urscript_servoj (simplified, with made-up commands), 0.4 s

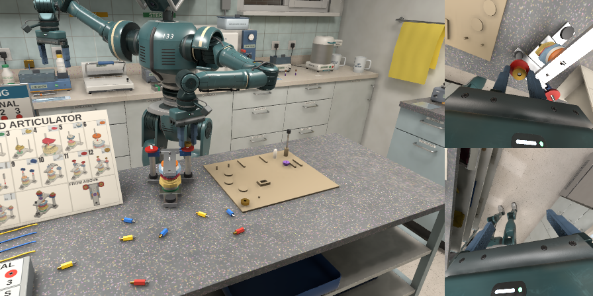R joints -23 123 37 114 -58 86 -140, 375 -300 341, 0 0 -100, 0 -100 0, 110. L joints 68 65 -70 107 -99 92 101, 432 321 151, 0 -1 -100, 87 -49 0, 36. Torso joints 502. Base. Camera 1299 813 600, -83 -35 -43, -40 92 3
right: servoj([-0.3984, 2.1533, 0.6507, 1.9885, -1.0128, 1.5083, -2.4418])
right: rq_move(0)
left: servoj([1.1844, 1.1304, -1.2171, 1.8689, -1.7223, 1.6137, 1.7613])
left: rq_move(171)
set_torso([0.502])
set_base([0.000, 0.000, 0.0000])

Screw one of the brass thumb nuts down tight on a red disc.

left: servoj([1.1758, 1.1282, -1.2065, 1.8698, -1.7280, 1.6185, 2.6479])
